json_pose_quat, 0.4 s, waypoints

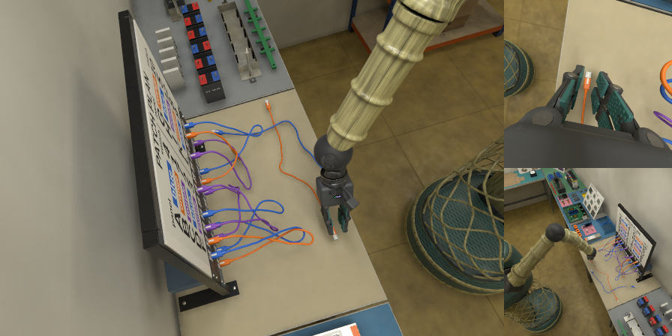R 750 -158 884, 13 42 -90, 96 -30 0, 25. Base. Camera 981 39 1757, -11 -46 -88, -89 43 -12
{"arm": {"position": [0.750, -0.158, 0.884], "rotation": [0.136, -0.784, -0.578, -0.183], "gripper": 0.025}, "base": [0.000, 0.000, 0.000]}

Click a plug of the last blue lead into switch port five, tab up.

{"arm": {"position": [0.709, -0.245, 0.905], "rotation": [0.269, -0.699, -0.582, -0.315]}}
